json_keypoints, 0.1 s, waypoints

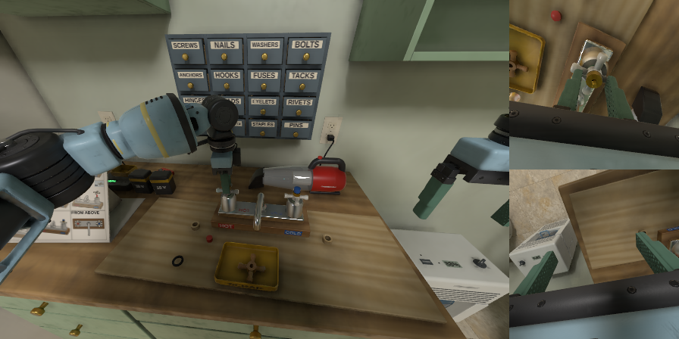R 425 -302 244, -1 0 -100, 0 100 0, 110. L 573 142 147, 1 1 -100, 98 18 1, 33. Base. Head 7 32. Camera 189 11 453, 84 11 -54, 12 -99 0
{"right": {"points": [425.4, -301.8, 364.3, 424.9, -366.7, 244.2, 424.4, -236.7, 244.4]}, "left": {"points": [572.1, 141.1, 266.7, 599.0, 146.6, 146.9, 546.9, 137.1, 146.5]}, "base": [0.0, 0.0, 0.000], "head": [0.125, 0.567]}

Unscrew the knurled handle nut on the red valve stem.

{"right": {"points": [424.8, -301.3, 364.7, 424.5, -366.8, 245.0, 425.4, -236.8, 244.5]}, "left": {"points": [571.7, 140.7, 266.9, 583.8, 143.8, 147.0, 561.2, 139.4, 146.8]}, "base": [-0.1, -0.1, 0.000], "head": [0.135, 0.555]}
